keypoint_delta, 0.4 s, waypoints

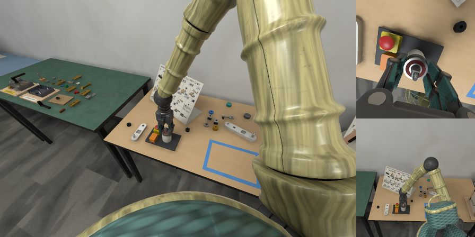R -69 594 500, 0 100 0, 93 0 -35, 47. Base. Head -16 45. Camera 698, 0 71 71, 100 0 0

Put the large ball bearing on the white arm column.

R501501498485499507511501497 B501500500 E501500
